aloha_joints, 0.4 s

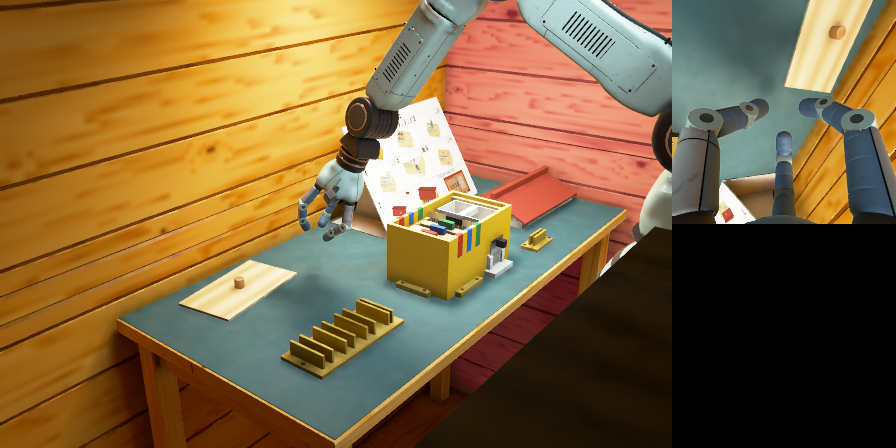R joints 5 42 98 27 11 -9, 626 -34 123, 44 4 -90, 84 -37 39, 35, tips 0 -26 146, 22 13 147, -22 13 146. Torso joints 314. Base. Camera 71 1117 663, 38 -84 -39, -92 -40 -3
[0.082, 0.735, 1.711, 0.463, 0.184, -0.151, 0.25, 0.000, -0.026, 0.146, 0.022, 0.013, 0.147, -0.022, 0.013, 0.146, 0.314, 0.000, 0.000, 0.000]

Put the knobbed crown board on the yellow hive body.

[0.057, 0.984, 1.304, 0.679, 0.412, -0.216, 0.25, 0.000, -0.026, 0.146, 0.022, 0.013, 0.147, -0.022, 0.013, 0.146, 0.314, 0.000, 0.000, 0.000]
